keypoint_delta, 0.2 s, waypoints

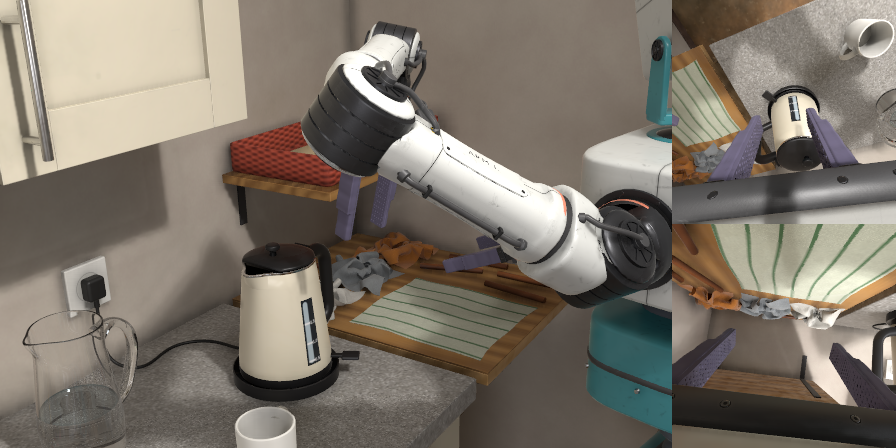R 228 540 1369, -75 39 54, -58 0 -81, 128. L 22 363 1054, -17 97 19, -74 0 -68, 60. Base. Camera 672, -1 33 95, 100 4 0

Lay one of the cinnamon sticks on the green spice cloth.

R507498509498514483515512515 L500500500 B500500500
